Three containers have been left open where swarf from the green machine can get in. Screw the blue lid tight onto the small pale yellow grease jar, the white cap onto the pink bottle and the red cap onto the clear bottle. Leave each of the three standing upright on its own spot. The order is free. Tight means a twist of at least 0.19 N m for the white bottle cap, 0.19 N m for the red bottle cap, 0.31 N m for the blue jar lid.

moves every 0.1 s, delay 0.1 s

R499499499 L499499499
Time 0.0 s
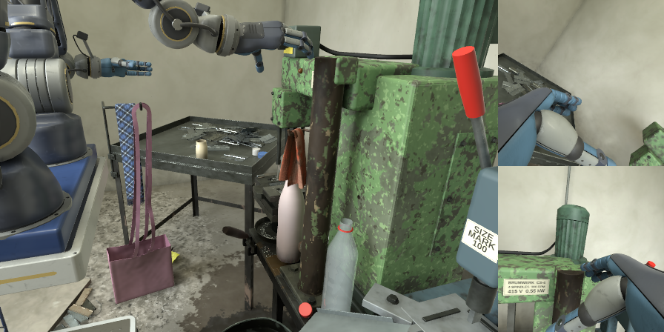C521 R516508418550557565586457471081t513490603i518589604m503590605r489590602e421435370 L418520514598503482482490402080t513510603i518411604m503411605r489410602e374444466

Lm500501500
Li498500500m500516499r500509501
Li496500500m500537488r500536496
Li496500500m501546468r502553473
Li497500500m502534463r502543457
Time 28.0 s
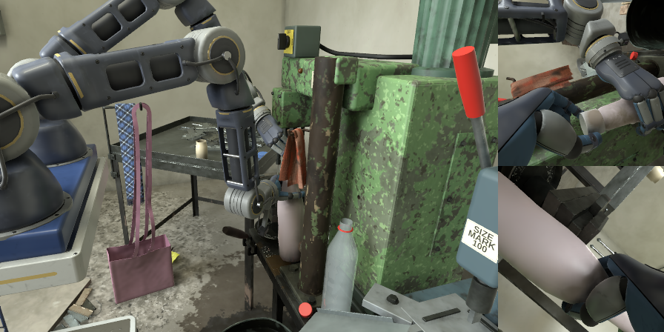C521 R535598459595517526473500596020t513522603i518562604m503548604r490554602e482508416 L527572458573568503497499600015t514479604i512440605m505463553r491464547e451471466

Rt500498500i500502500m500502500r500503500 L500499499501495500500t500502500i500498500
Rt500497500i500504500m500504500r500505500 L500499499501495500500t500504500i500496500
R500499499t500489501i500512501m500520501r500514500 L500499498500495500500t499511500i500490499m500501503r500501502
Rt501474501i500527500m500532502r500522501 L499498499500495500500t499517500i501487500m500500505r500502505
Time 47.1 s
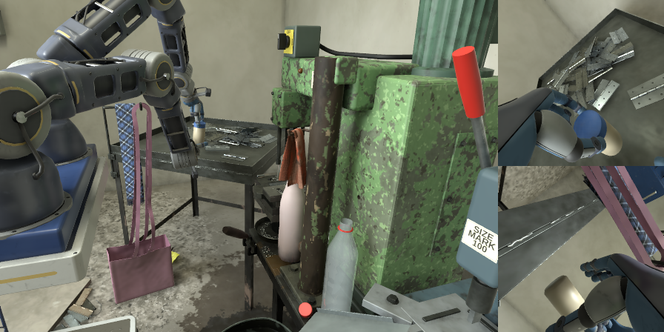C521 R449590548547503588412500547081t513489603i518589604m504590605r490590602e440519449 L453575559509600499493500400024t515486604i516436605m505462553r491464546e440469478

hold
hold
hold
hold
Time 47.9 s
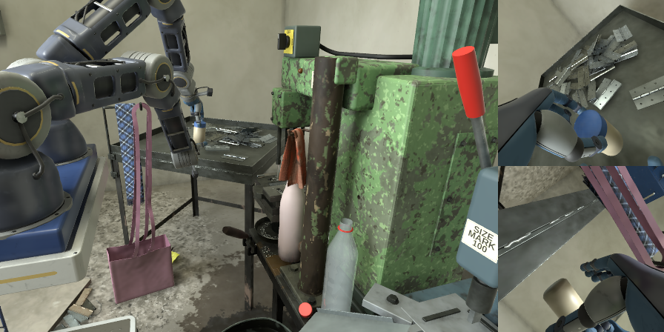C521 R448590549546504589411500546081t513489603i518589604m504590605r490590602e440520449 L453575559509600499495500400024t517486604i516436605m505462553r491464546e440469478

R510497520i500488501m500488500r500488500 L498498499501500492500
R512498524t500505500i500492499m500489500r500490500 Le505504498
R512498524t500503500i500499499m500495500r500495500 L500499499500500499500
R511498521m499500500r500497500
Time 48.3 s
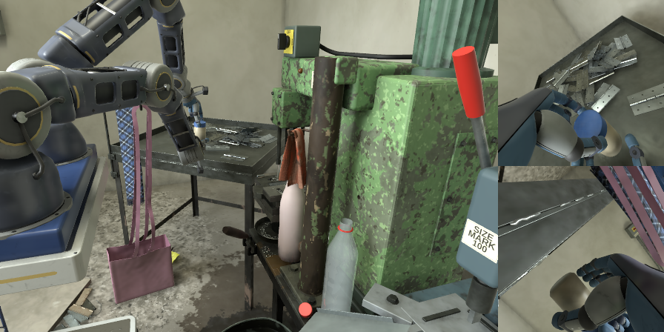C521 R453589559546503589411500546059t513504604i518575606m504575605r490576602e440530449 L453575559519598500495501400024t517486604i516436605m505462553r491464546e442471478

R508498516t500507500i500499500m499500500
R505499510t500501500i500499500
R502499505t500504500i500497500m500498500
R501499501t500498500i500498500
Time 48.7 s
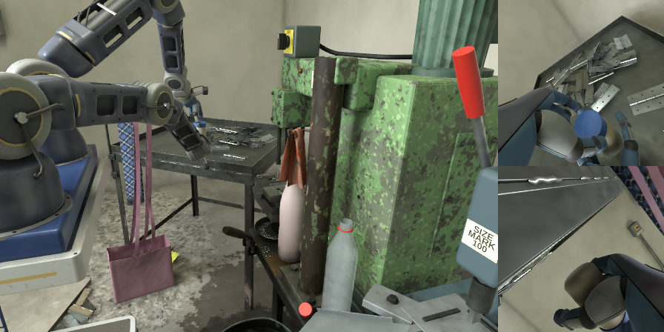C521 R457589565546504589411500546055t513507605i518575605m503575605r490574602e439538448 L453575559520598500495501400024t517486604i516436605m505462553r491464546e442470478

hold
hold
Rt500505500i500495500m500495500r500495500
Rt500505500
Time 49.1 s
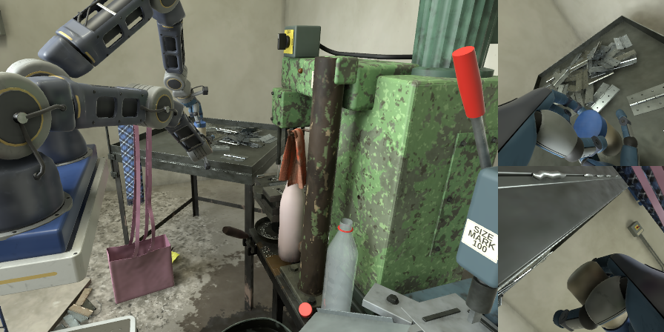C521 R457589565546504589411500546053t513507605i518572605m503572605r490573602e439538448 L453575559520598500495501400024t517486604i516436605m505462553r491464546e442470478

Ri500495500m500495500r500495500
Rt500504500i500495500m500495500r500495500
Rt500504500i500495500m500495500r500495500
Rt500504500i500495500m500495500r500495500
